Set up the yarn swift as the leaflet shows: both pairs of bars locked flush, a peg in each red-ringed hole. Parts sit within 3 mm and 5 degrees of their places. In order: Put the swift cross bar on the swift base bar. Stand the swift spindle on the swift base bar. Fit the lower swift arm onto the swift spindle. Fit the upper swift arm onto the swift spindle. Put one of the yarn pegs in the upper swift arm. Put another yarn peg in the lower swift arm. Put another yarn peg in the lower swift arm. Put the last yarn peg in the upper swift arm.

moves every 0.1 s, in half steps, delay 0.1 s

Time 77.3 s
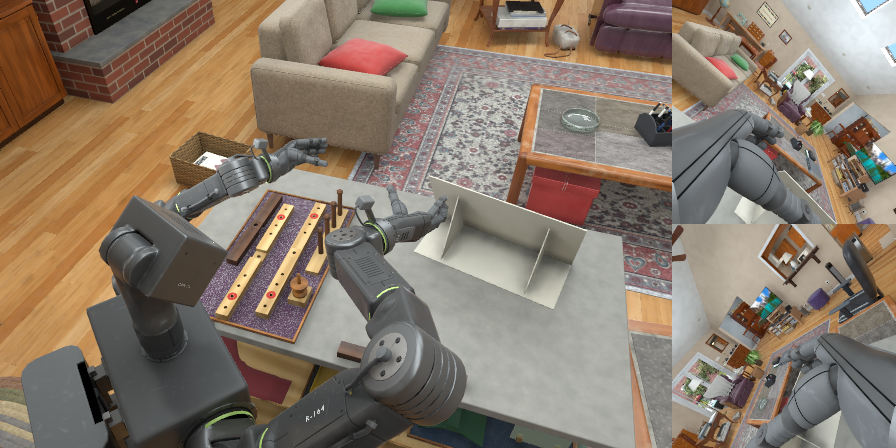C543 R534662430526502597596515475080t513490603i518589604m503590605r489590602l476588586e503638320 L493678490600507496497488401081t513510603i518411604m503411605r489410602l476412586e392721484

B456544415
B456544414
B456544414
L503506506 B456544415
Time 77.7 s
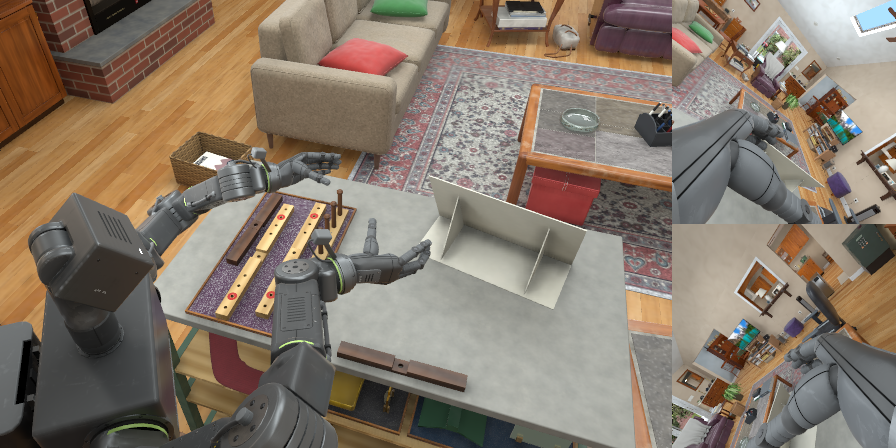C543 R521660405549501587586515452080t513490603i518589604m503590605r489590602l476588586e467639306 L496676472596506471472489405081t513510603i518411604m503411605r489410602l476412586e400721494

B457543417
L510500483 B459542419
B461539423
B463537427
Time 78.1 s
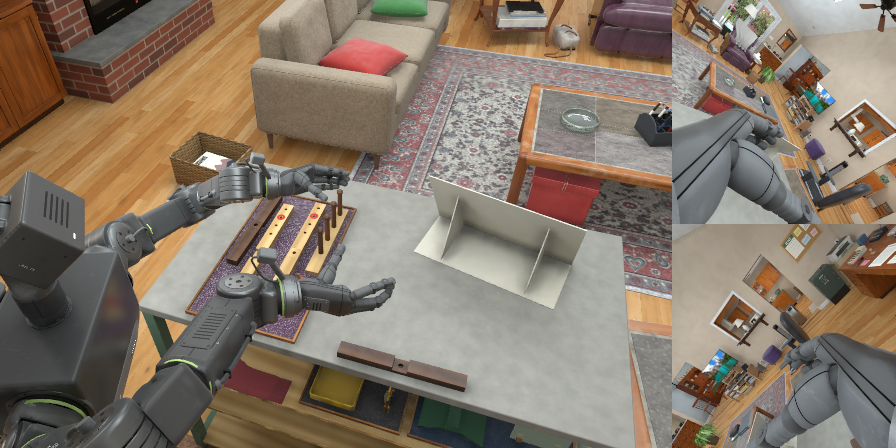C543 R508660388566501575574515434080t513490603i518589604m503590605r489590602l476588586e439640302 L498676460587506452452489413081t513510603i518411604m503411605r489410602l476412586e409721499

B465535432
B467532438
B470528444
B474525450
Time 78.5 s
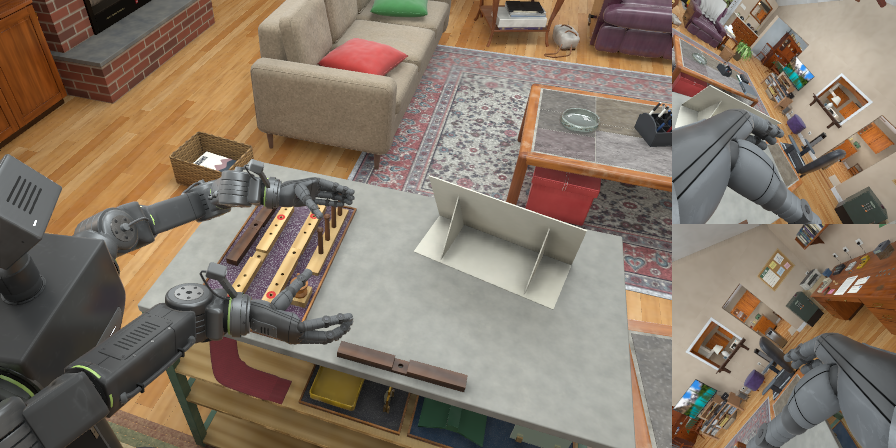C543 R493661375580501560559515421080t513490603i518589604m503590605r489590602l476588586e408640305 L497676447576506435436489424081t513510603i518411604m503411605r489410602l476412586e418721503

B478521457
B481517465
B485513473
B490509481
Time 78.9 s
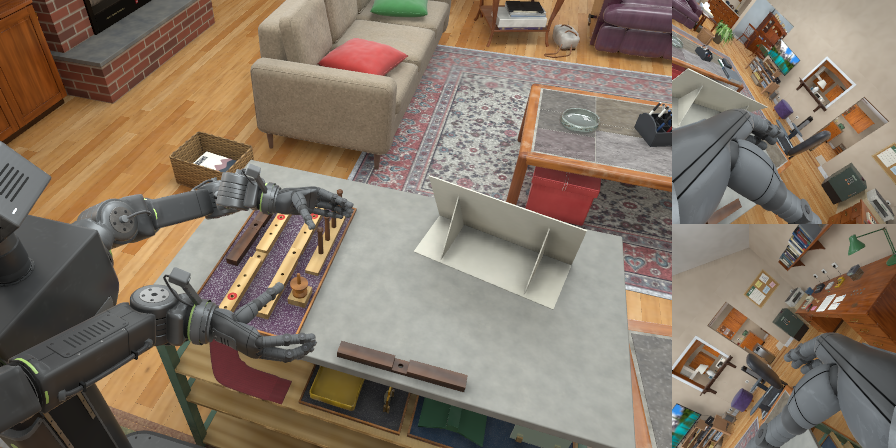C543 R481661368587501549549515414080t513490603i518589604m503590605r489590602l476588586e388640309 L495677439567506426427489433081t513510603i518411604m503411605r489410602l476412586e424721504

B495505490
hold
hold
hold
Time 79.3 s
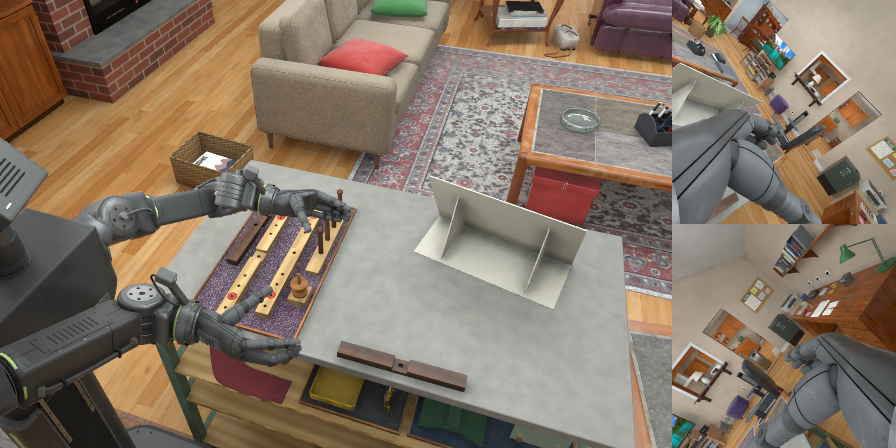C543 R478661366589501546545515412080t513490603i518589604m503590605r489590602l476588586e382640311 L494676437564506423424489436081t513510603i518411604m503411605r489410602l476412586e426721505

hold
hold
L494480503502502500500t500495501i500505501m500505500r500505500l500503502e494470519
L493468511504504502500t500490501i500510501m500511500r500511500l500508504e486446537
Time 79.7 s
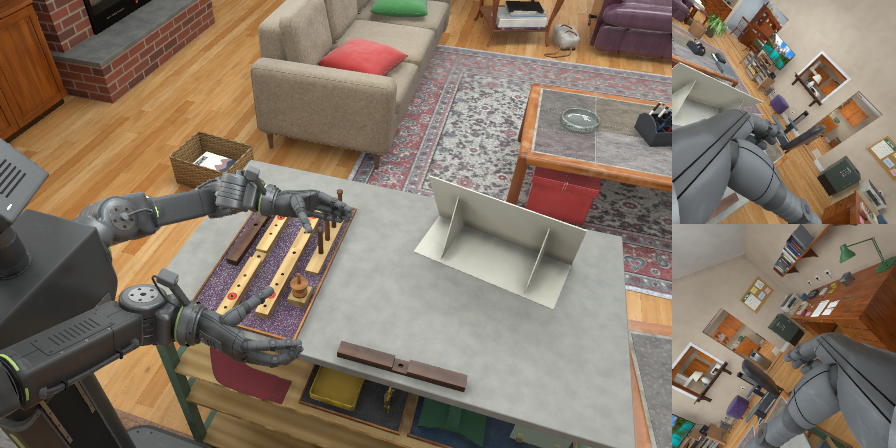C543 R478661366589501546545515412080t513490603i518589604m503590605r489590602l476588586e383640311 L495677437564506423424489436081t513510603i518411604m503411605r489410602l476412586e426721505

L490476535509508505500t500489501i500513501m500512500r500512500l500509504e455434561
L484500557517512510500t500488500i500511500m500512500r500512500l501509504e430456567
L475532576525518513500t500495500i500501500m500501500r500505500l500505502e413510555
L472556589529522513500t501481499i500508500m500505500r500505500l500506501
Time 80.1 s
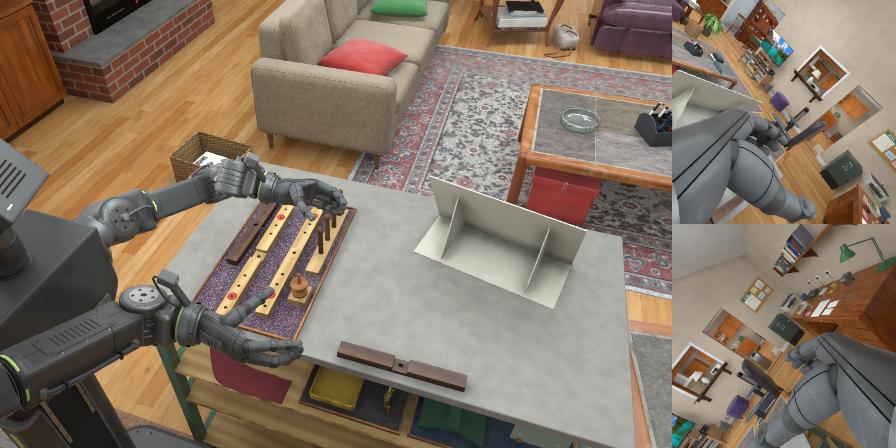C543 R478661366589501546546515412080t513490603i518589604m503590605r489590602l476588586e383640311 L493674444559514421421490439058t513496605i518426606m503425605r490425602l477423591e417713515

L471572599531522508500t500497500i500503500m500504500l500504501
L470578603534520500500
L469578597535518490500
L468572589536516480500
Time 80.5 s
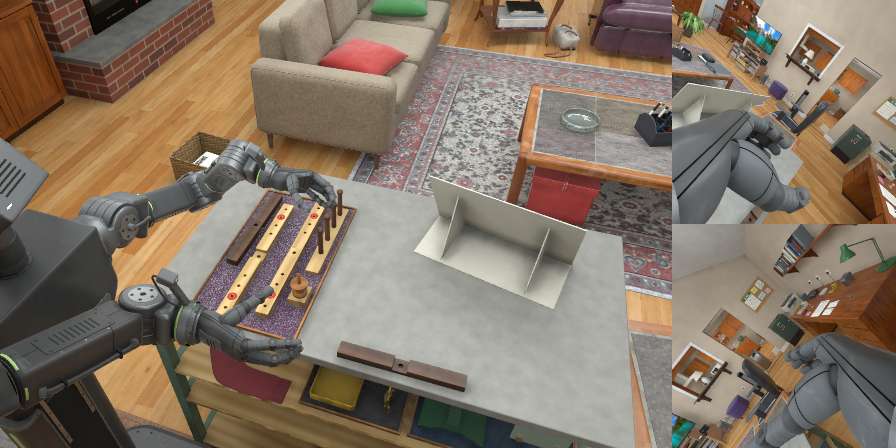C543 R478661366589501546546515412080t513490603i518589604m503590605r489590602l476588586e383640311 L488684458549529418415495448048t513490605i518429606m503429605r490428602l477430593e407726515

L469568581537514476500
L469564577539512474500
L470560573541510476500
L470560571543508479500
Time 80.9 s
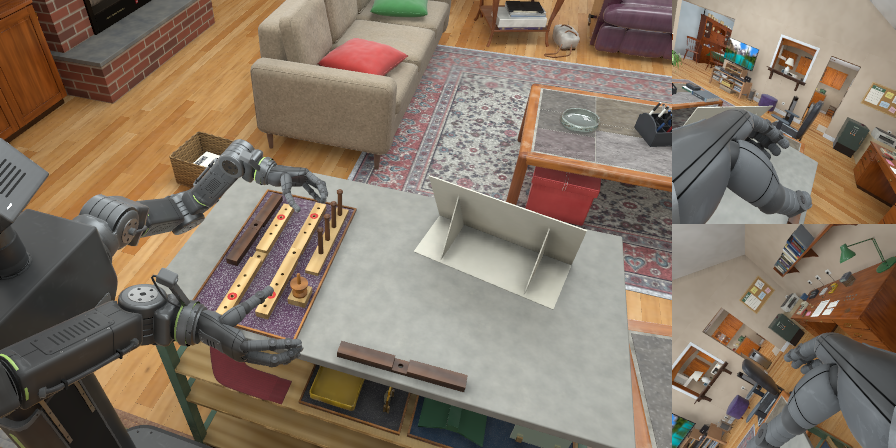C543 R478661366589501546546515412080t513490603i518589604m503590605r489590602l476588586e383640311 L483696473546541421411517457051t513492605i518429606m503429605r490428602l477430593e393740510

L467562575544508487500
L465568581545508497500
L460570586546506505500
L460572590547506509500
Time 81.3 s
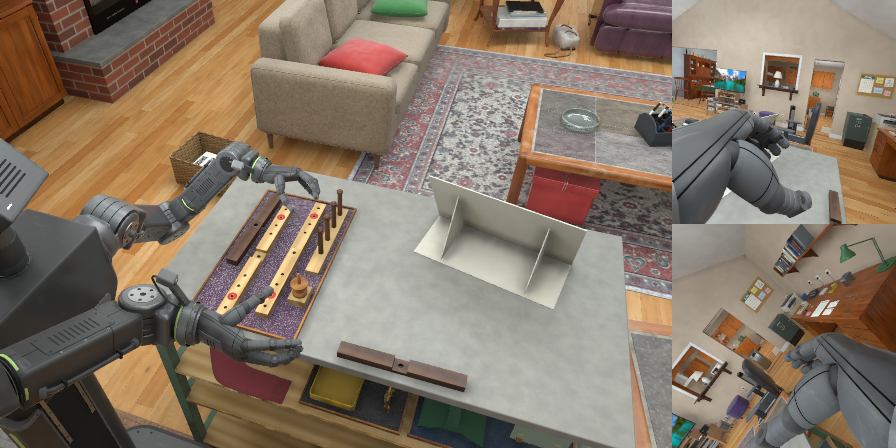C543 R478661366589501546546515412080t513490603i518589604m503590605r489590602l476588586e383640311 L478707487546555431412535468051t513492605i518429606m503429605r490428602l477430593e383745508

L458574590547508509500e446478518
L456574588547508509500e439470523
L454574587547508509500e444472518
L454574587547508509500e446470518
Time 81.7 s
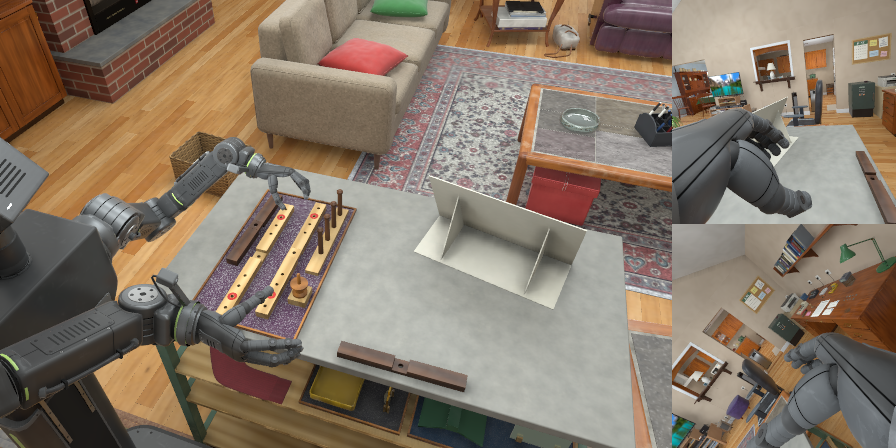C543 R478661366589501546546515412080t513490603i518589604m503590605r489590602l476588586e383640311 L470722505540576449409537484051t513492605i518429606m503429605r490428602l477430593e371741510

L452576589547510509500e448466516
L450580589547510511500e452470513
L448580591545510511500
L446582590543512513500
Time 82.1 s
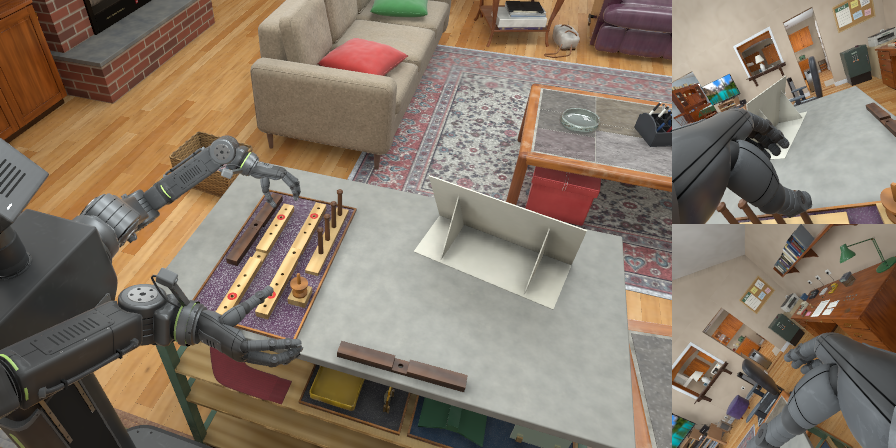C543 R478661366589501546546515412080t513490603i518589604m503590605r489590602l476588586e383640311 L461736522533590470406534499051t513492605i518429606m503429605r490428602l477430593e362737512

L446582590539514512500
L444582590537516514500
L444582590533516514500
L442584590526518515500
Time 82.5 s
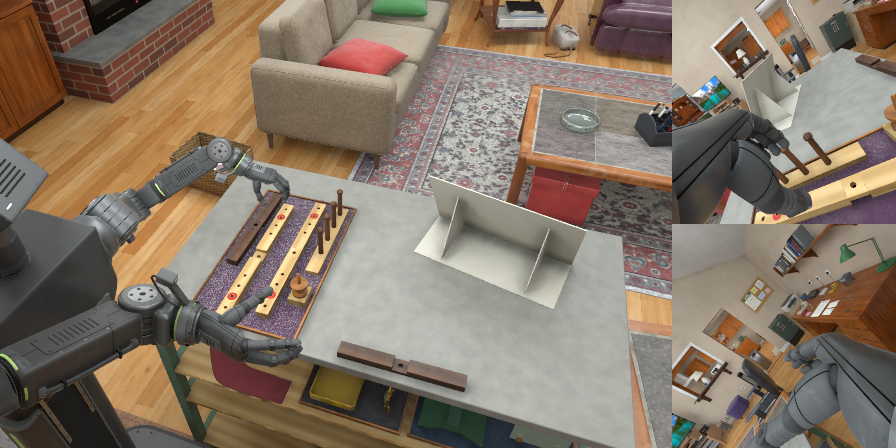C543 R478661366589501546545515412080t513490603i518589604m503590605r489590602l476588586e383640311 L452750539524596489404526514051t513492605i518429606m503429605r490428602l477430593e358736512

L440584590521520514500e504466523
L440584590515520514500e515462530
L442586582507520513500e529466529
L450586569501518510500e543470529
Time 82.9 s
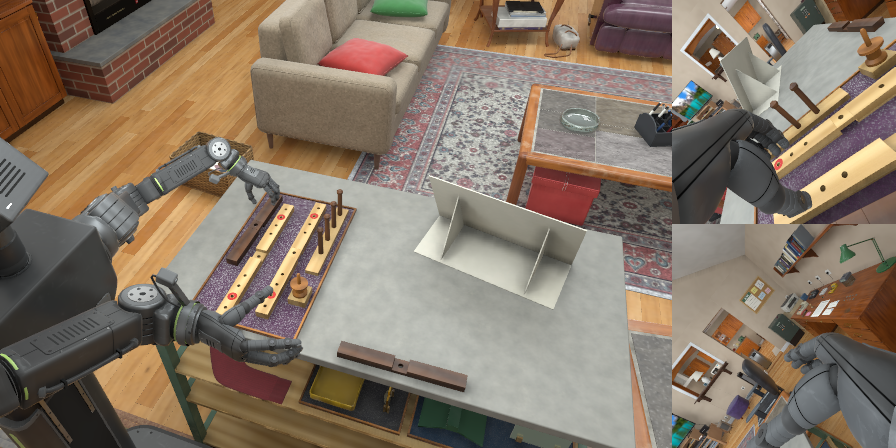C543 R478661366589501546545515412080t513490603i518589604m503590605r489590602l476588586e383640311 L443763553517599497405517527051t513492605i518429606m503429605r490428602l477430593e358732514

L467576545e542480523
L481558524500506504500
L493534507
L498514500
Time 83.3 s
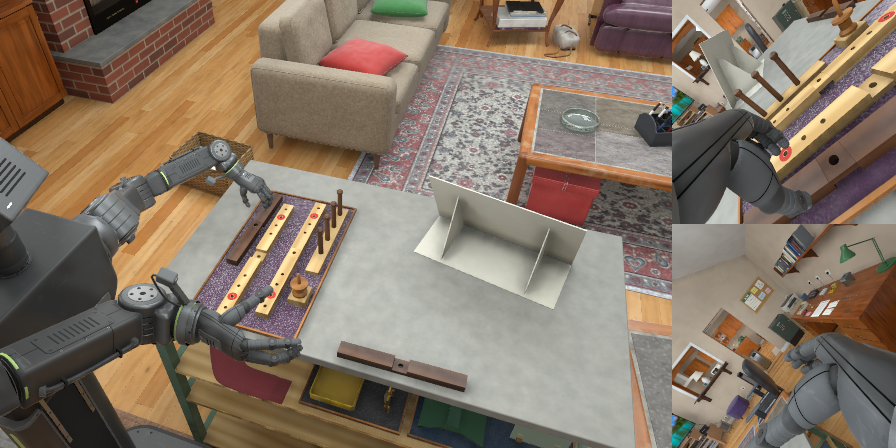C543 R478661366589501546545515412080t513490603i518589604m503590605r489590602l476588586e383640311 L436778563512599495407513535051t513492605i518429606m503429605r490428602l477430593e364729517

hold
hold
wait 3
L497500494
hold
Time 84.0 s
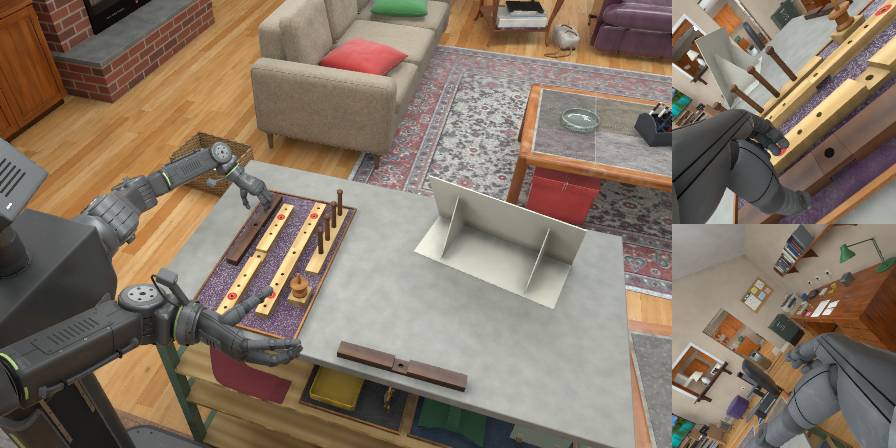C543 R478661366589501546545515412080t513490603i518589604m503590605r489590602l476588586e383640311 L436779563512599495407513535051t513492605i518429606m503429605r490428602l477430593e364729517

hold
hold
hold
L509516493502500500500
L517532490502502500500
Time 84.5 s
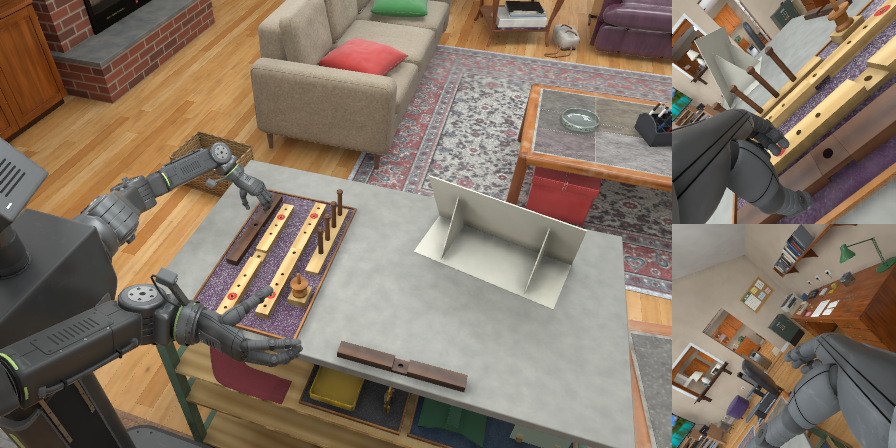C543 R478661366589501546545515412080t513490603i518589604m503590605r489590602l476588586e383640311 L435779563512599495407513535051t513492605i518429606m503429605r490428602l477430593e364730517

L517542490
L511544493t500498500i500502500m500503500r500503500
L504540496t500496500i500504500m500505500r500505500l499499499
L500532496t500496500m500505500r500505500l499499499
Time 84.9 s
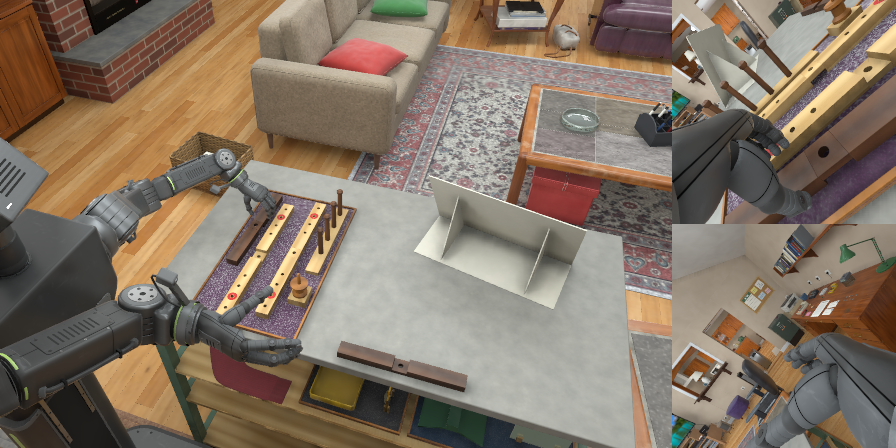C543 R478661366589501546545515412080t513490603i518589604m503590605r489590602l476588586e383640311 L438786562511599496407512536048t513491605i518430606m503431605r490430602l477430593e368732516

L498520496t499500500i500501500m500501500l499499499
Lt500493499i500503499m500502499l500501498
Lt500498500i500503500m500501500l500494498
Lt501496500i500503500m500502500r500504500l500500498
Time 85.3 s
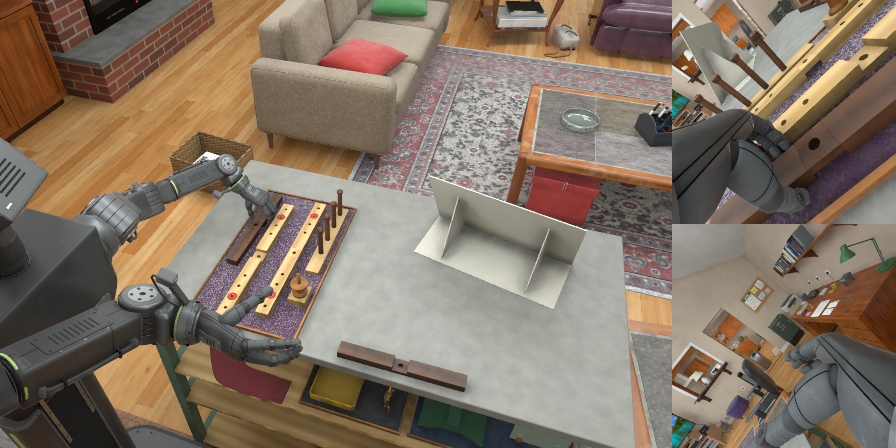C543 R478661366589501546545515412080t513490603i518589604m503590605r489590602l476588586e383640311 L438789562512599496407512536039t512486604i518434605m503434605r490434602l478433593e369733516

Lt501489498i500506499m500504499r500506500l499506499
Lt502479495i500511498m500507499r500506500l500510500
Lt502477494i500512498m500507499r500504499l500506500
Lt502477494i500513498m500508499r500505499l500503500
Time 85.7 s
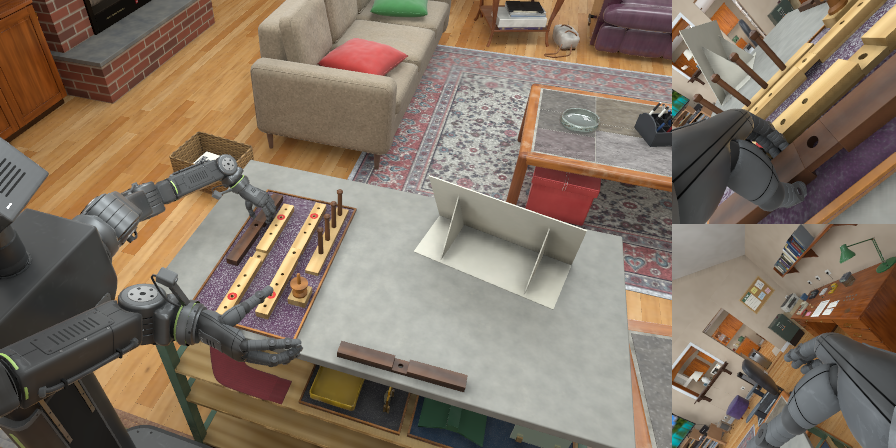C543 R478661366589501546545515412080t513490603i518589604m503590605r489590602l476588586e383640311 L438789562511599496407512536032t513482604i518438605m503438605r489437603l477438592e369733516

Li499513497m500508498l500503500
Lt501476493i499513497l500503500
hold
hold
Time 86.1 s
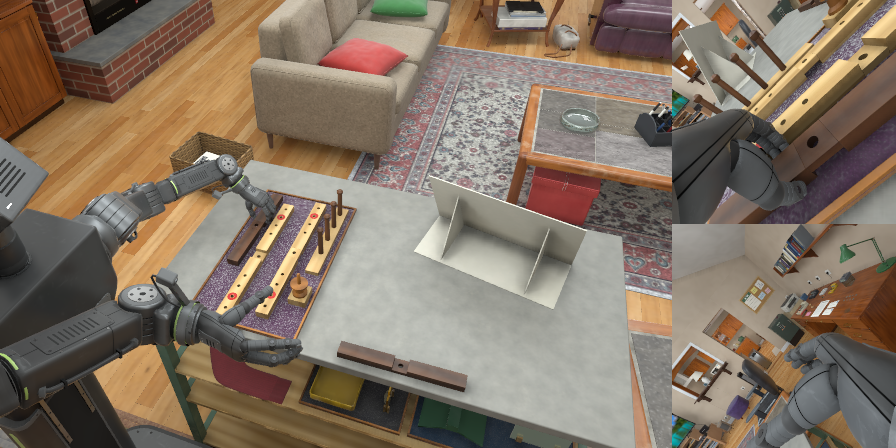C543 R478661366589501546545515412080t513490603i518589604m503590605r489590602l476588586e383640311 L438789562511599496407512536031t513482604i517439605m503438605r489438602l477442592e369733516

L498492498496500502500
L498482500491500505500e520476518
L500468500492500503500e514466522
L498458498e502468520
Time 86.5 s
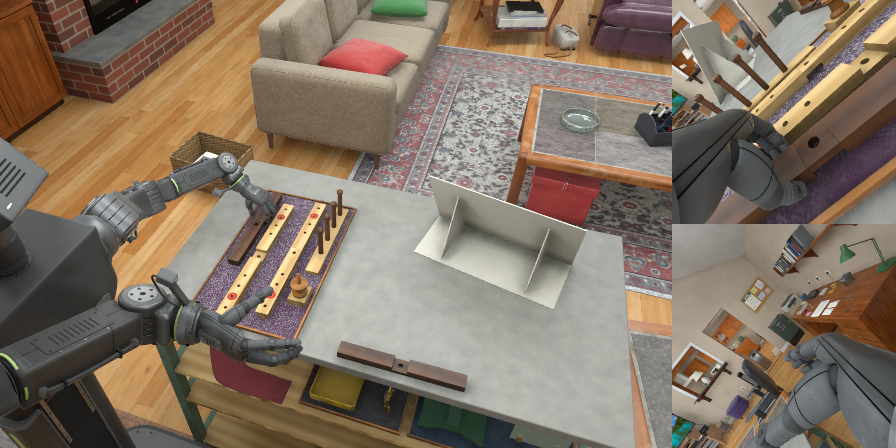C543 R478661366589501546545515412080t513490603i518589604m503590605r489590602l476588586e383640311 L438787562510599492407512535031t513482604i517439605m503439605r489439602l477442592e370731518

L498456496e498474516
L499460494498500500500
L498472496
hold
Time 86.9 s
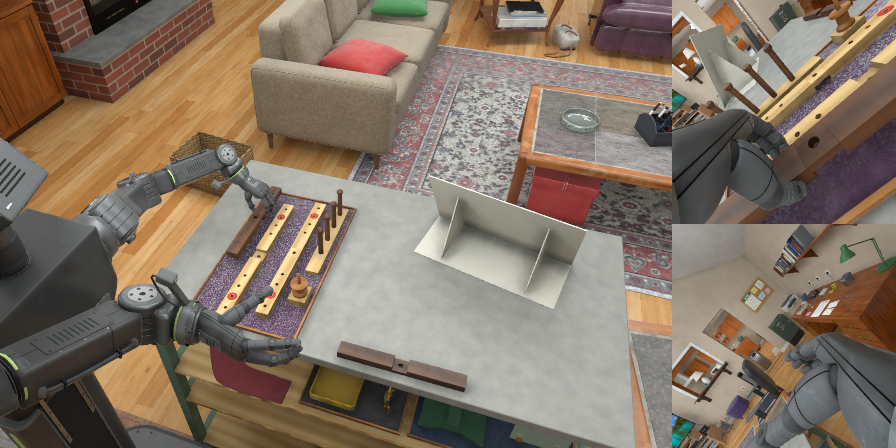C543 R478661366589501546545515412080t513490603i518589604m503590605r489590602l476588586e383640311 L438780562510599491407512535031t513482604i517439605m503439605r489439602l477442592e367727519

hold
hold
hold
L499480492
L500458484
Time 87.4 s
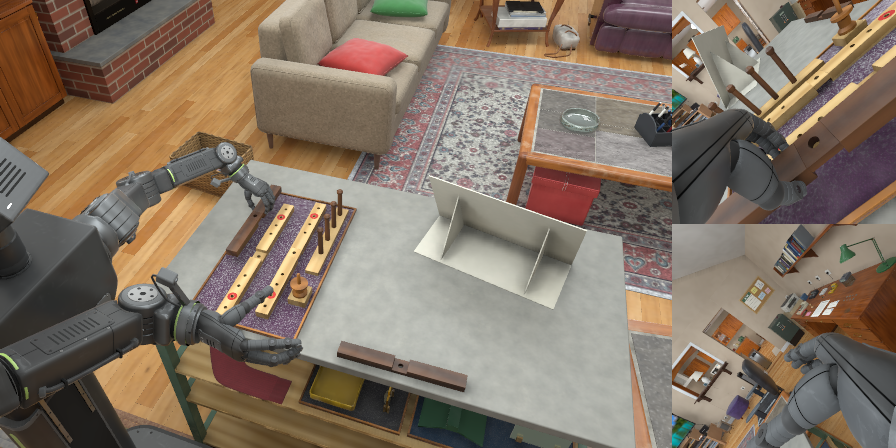C543 R478661366589501546545515412080t513490603i518589604m503590605r489590602l476588586e383640311 L438779562510599491407512535031t513482604i517439605m503439605r489439602l477442592e367727519

L507436458498500498500
L514428429498500496500
L523434400497500494500
L529444385495500491500
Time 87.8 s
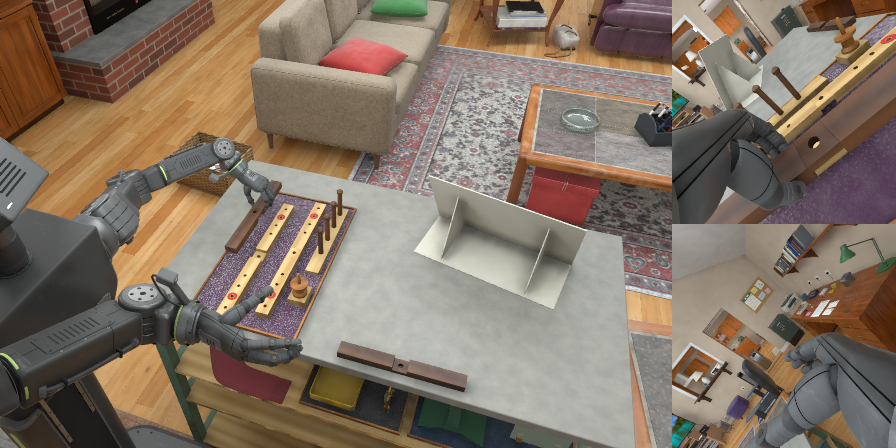C543 R478661366589501546545515412080t513490603i518589604m503590605r489590602l476588586e383640311 L440769555511599491407513535031t513482604i517439605m503439605r489439602l477442592e361725519

L534456377493500489500e471530475
L540460374493500487500e481538472
L544466374494500485500e493540475
L548468375494500485500e505548472
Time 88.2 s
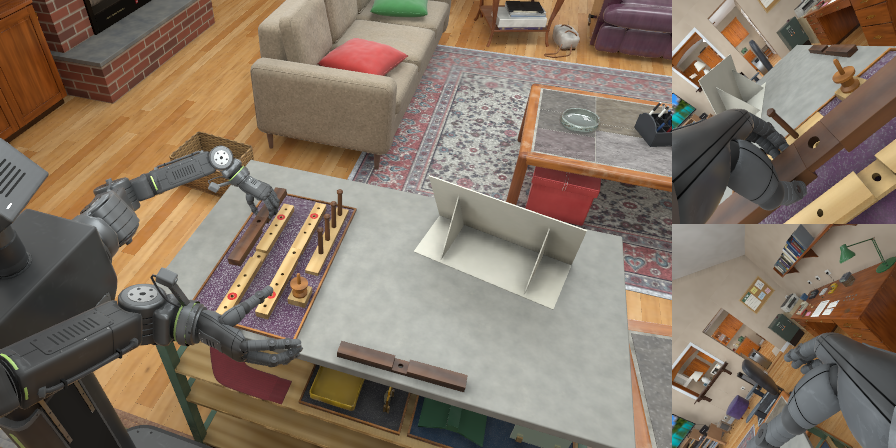C543 R478661366589501546545515412080t513490603i518589604m503590605r489590602l476588586e383640311 L447761534517598489408520534031t513482604i517439605m503439605r489439602l477442592e354729514

L552472375492498485500e517546476
L556474377493498487500e524540481
L562480378493500487500e533526492
L566484381493500487500
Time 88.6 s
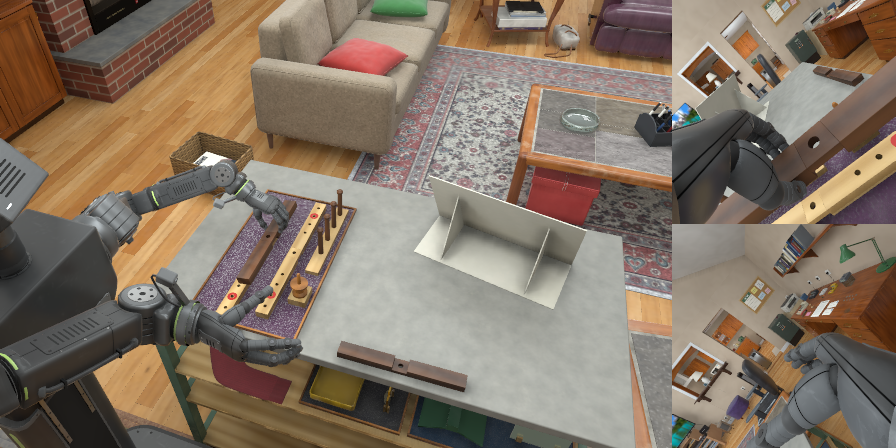C543 R478661366589501546545515412080t513490603i518589604m503590605r489590602l476588586e383640311 L456756513525596487410528533031t513482604i517439605m503439605r489439602l477442592e354736510

L570488383495500489500
L573492383495500489500t500476492l499500500
L577498386495500489500
L583502389
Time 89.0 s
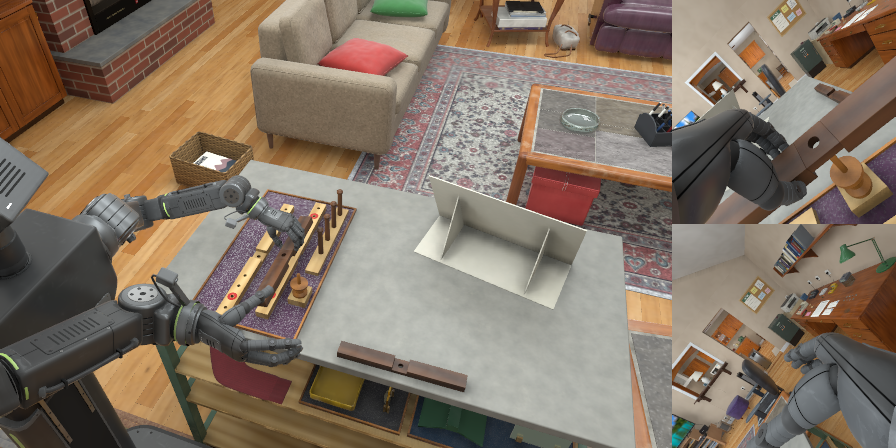C543 R478661366589501546545515412080t513490603i518589604m503590605r489590602l476588586e383640311 L470755491531594484412534532031t513482604i517439605m503439605r489439602l477442592e365740510

L587506393497500492500
L590510397
L592514402
L595518404
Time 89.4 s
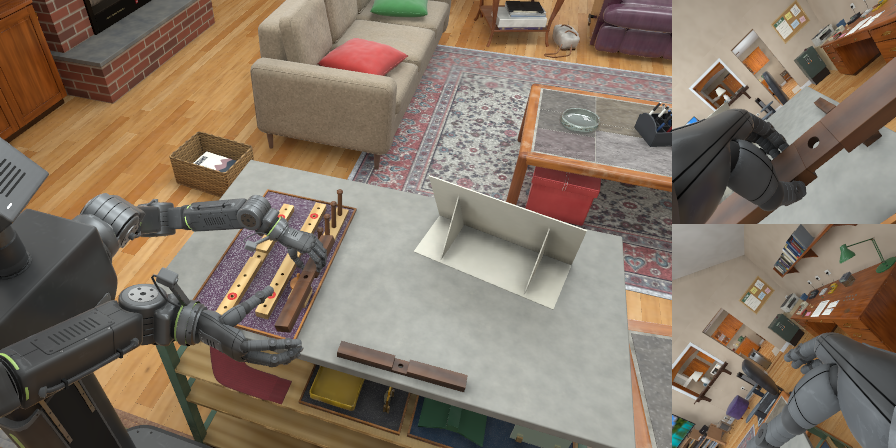C543 R478661366589501546545515412080t513490603i518589604m503590605r489590602l476588586e383640311 L486756474534593483413537531031t513482604i517439605m503439605r489439602l476442592e382744508

L599522408e614524454
L602526413500498502500
L604530417502498504500
L606532419503500508500
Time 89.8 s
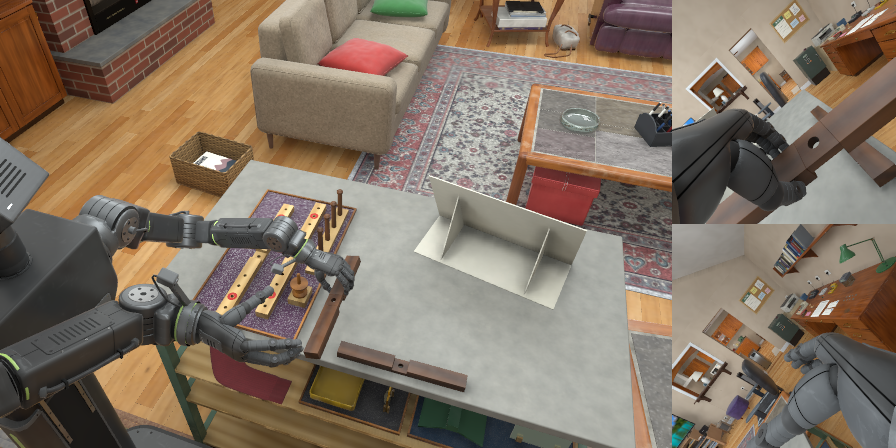C543 R478661366589501546545515412080t513490603i518589604m503590605r489590602l476588586e383640311 L501760461533593483412537531031t513482604i517439605m503439605r489439602l476442592e397747502

L607536424507500511500
L609540428506500515500
L610542432508500519500
L610546436510500521500
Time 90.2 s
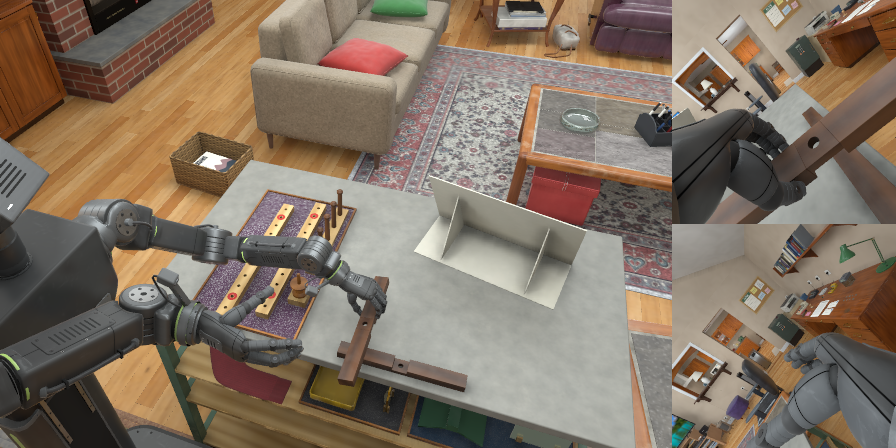C543 R478661366589501546545515412080t513490603i518589604m503590605r489590602l476588586e383640311 L523768447523596486409527532031t513482604i517439605m503439605r489439602l476442592e422747484

L603552443511500523500
L588558454510500521500
L558554468508500515500
L528544481505500509500
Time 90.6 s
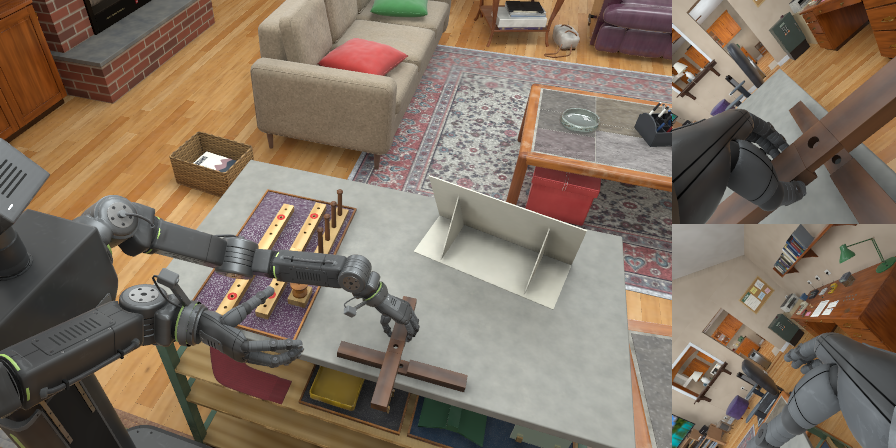C543 R478661366589501546545515412080t513490603i518589604m503590605r489590602l476588586e383640311 L537777439511599491407514533031t513482604i517439605m503439605r489439602l476442592e437740470

L509528493
hold
hold
hold
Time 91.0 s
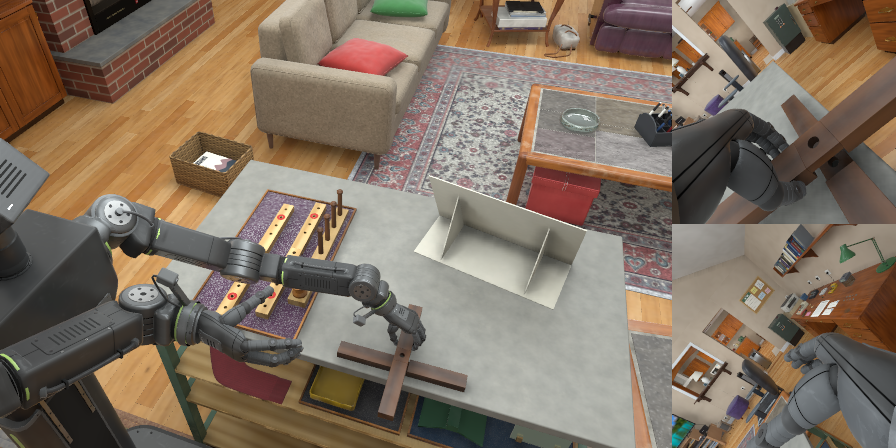C543 R478661366589501546545515412080t513490603i518589604m503590605r489590602l476588586e383640311 L540782438509599492406511533031t513482604i517439605m503439605r489439602l476442592e442735463

hold
hold
hold
L494498501
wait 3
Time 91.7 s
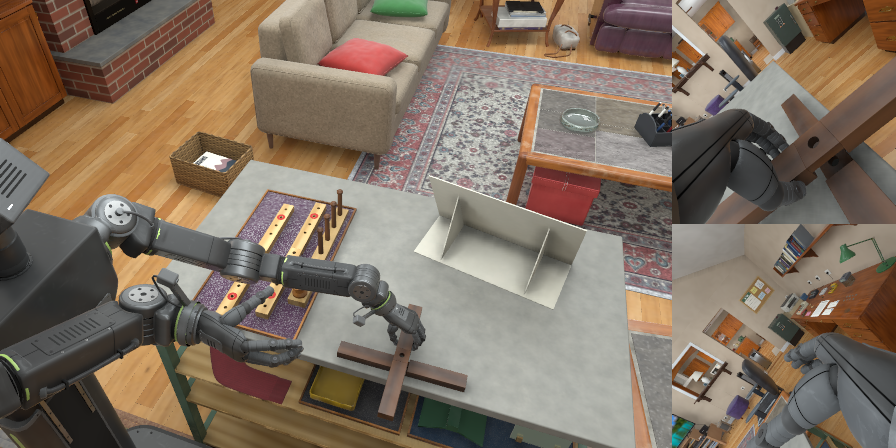C543 R478661366589501546545515412080t513490603i518589604m503590605r489590602l476588586e383640311 L540782438509599493406511533031t513482604i517439605m503439605r489439602l476442592e441735463

L497502492506500497500
L499506488513502493500
L498510486517502492500
L497510490515500494500
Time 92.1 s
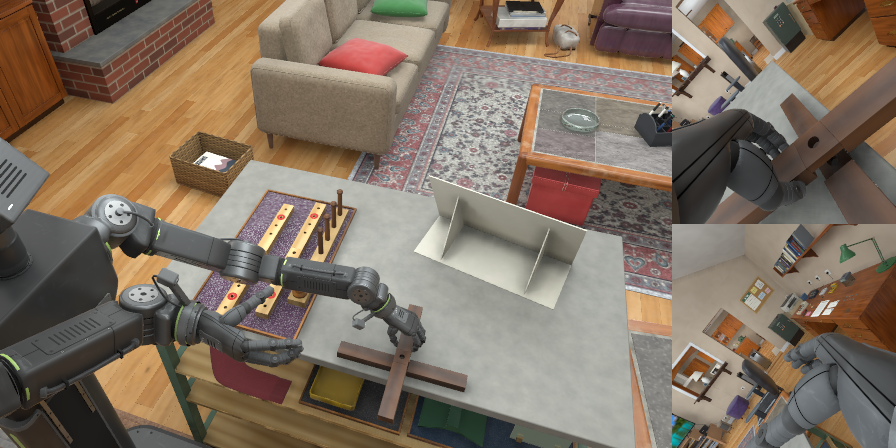C543 R478661366589501546545515412080t513490603i518589604m503590605r489590602l476588586e383640311 L540783437511599498407511535031t513482604i517439605m503439605r489439602l476442592e441736462

L497508494
L496504498
L498502502
L497502506498500500500
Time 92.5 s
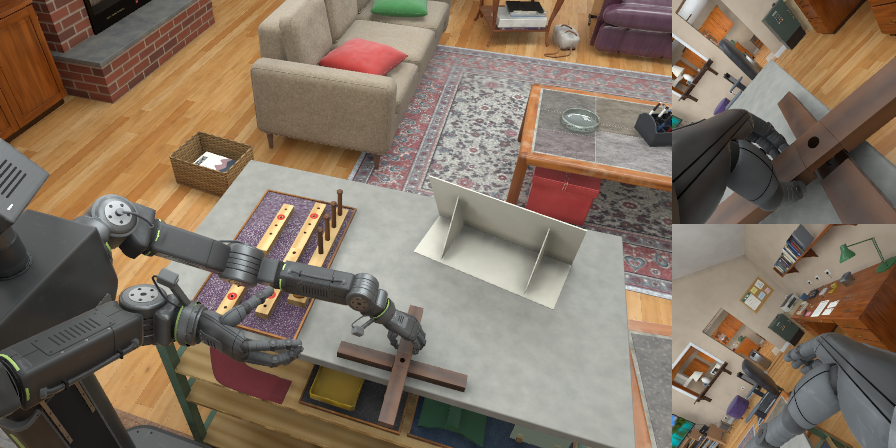C543 R478661366589501546545515412080t513490603i518589604m503590605r489590602l476588586e383640311 L540784436513599502407511535031t513482604i517439605m503439605r489439602l476442592e441736461

L497504508490500497500
L497508508483502494500
L495514506477502487500
L493518505480500484500
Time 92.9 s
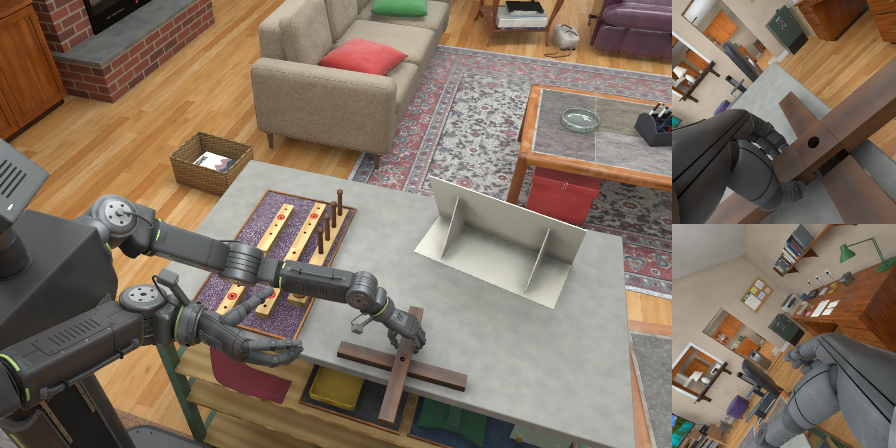C543 R478661366589501546545515412080t513490603i518589604m503590605r489590602l476588586e383640311 L541786438516599494408517534031t513482604i517439605m503439605r489439602l476442592e440738463

L492514503485500486500
L492510503
L490504501
L488502501500500502500
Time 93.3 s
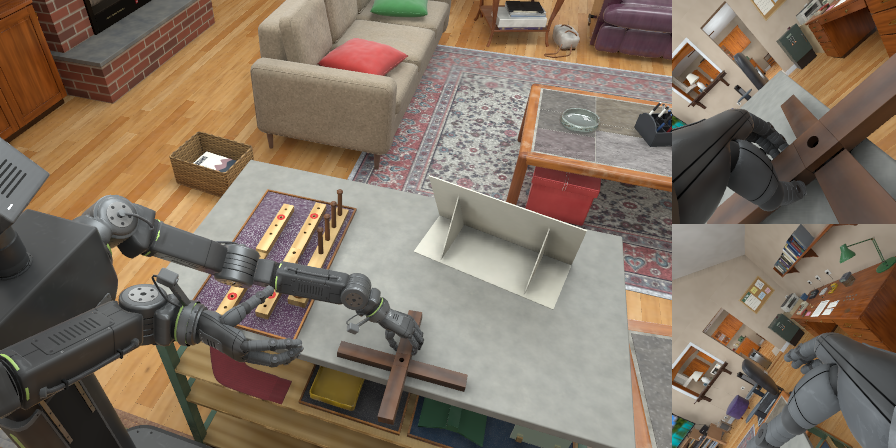C543 R478661366589501546545515412080t513490603i518589604m503590605r489590602l476588586e383640311 L540788438522597488409524533031t513482604i517439605m503439605r489439602l476442592e437740464

L490502501505500511500
L494506499506500519500
L498510498508500521500
L498512498506500517500
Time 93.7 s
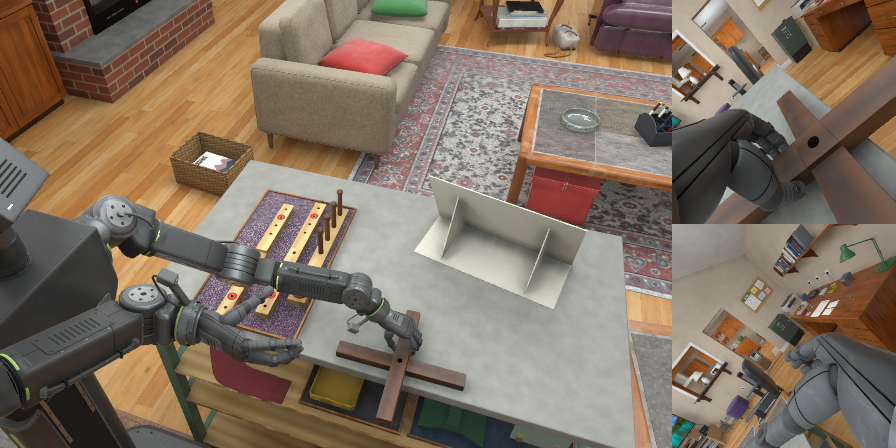C543 R478661366589501546545515412080t513490603i518589604m503590605r489590602l476588586e383640311 L539789438513599491407516534031t513482604i517439605m503439605r489439602l476442592e440738463

L498508498
hold
hold
hold
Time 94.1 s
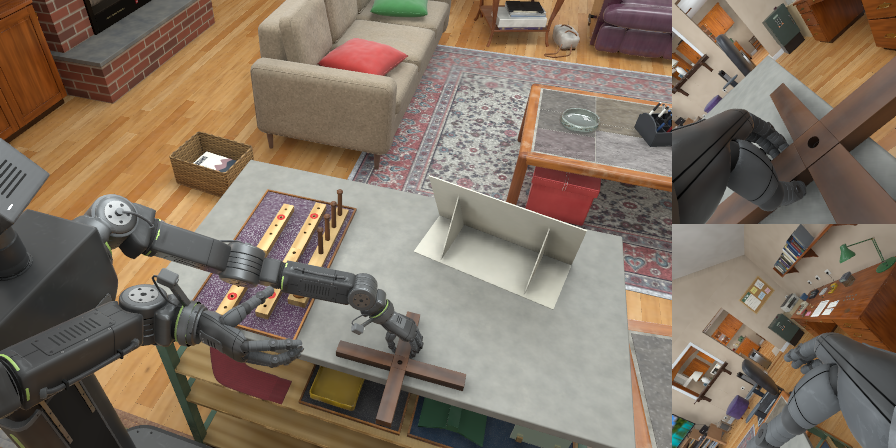C543 R478661366589501546545515412080t513490603i518589604m503590605r489590602l476588586e383640311 L539791438509599493407511534031t513482604i517439605m503438605r489438602l476442592e442736461

hold
Lt499482495i500510498m501506498r501503500
Lt500494499i500503500m500502500r500501500
Lt500501500i500499500m500499500r500499500l500499500
Lt500501500i500499500m500499500r500499500l500498500
Lt500501500i500498500m500498500r500498500l500497500
Lt500502500i500498500m500498500r500497500l500497500
Lt500506500i500495500m500495500r500494500l500493500
Lt500508500i500493500m500493500r500493500l500488500
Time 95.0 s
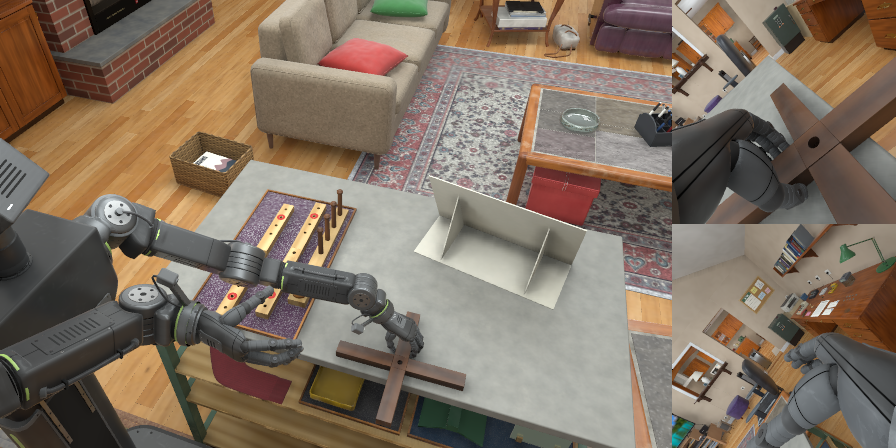C543 R478661366589501546545515412080t513490603i518589604m503590605r489590602l476588586e383640311 L539791438509599493407511534039t513487604i517434605m503435605r489434603l476437592e442736461

Lt500506500i500495500m500495500
hold
hold
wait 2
L494478497
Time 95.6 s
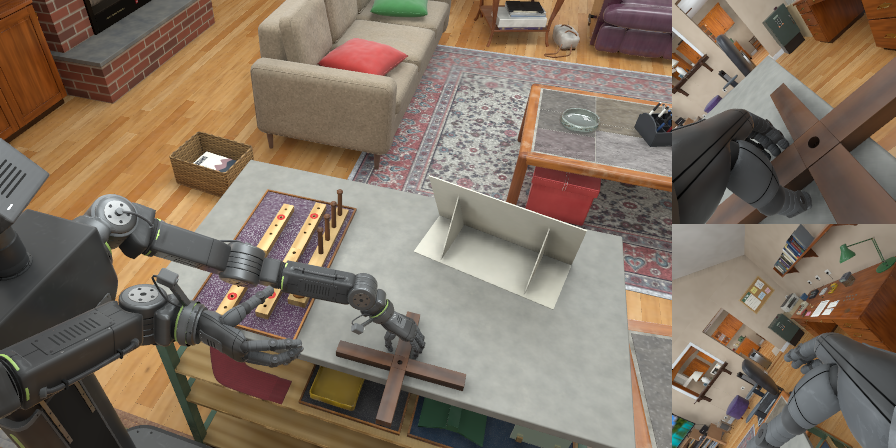C543 R478661366589501546545515412080t513490603i518589604m503590605r489590602l476588586e383640311 L539791438509599493407511534050t513492604i517430605m503430605r489429602l476427592e442736461

L494452501t500502500i500497500m500497500r500498500l500498500
L484420516500498496500t500506500i500494500m500494500r500494500l501497500
L470404535501496494500m500494500
L449408561499494490500l500497499
